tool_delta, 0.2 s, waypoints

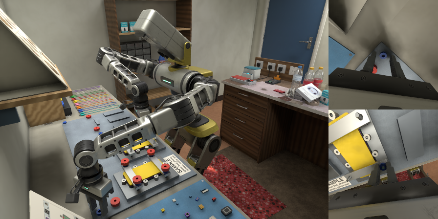R -119 506 880, 0 100 0, -36 0 93, 18. L -224 545 463, 0 100 0, -88 0 48, 37. Base. Camera 1425, -1 42 91, 100 3 0

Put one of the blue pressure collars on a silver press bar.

R500500503500500500495 L500500507500501500500 B500500500
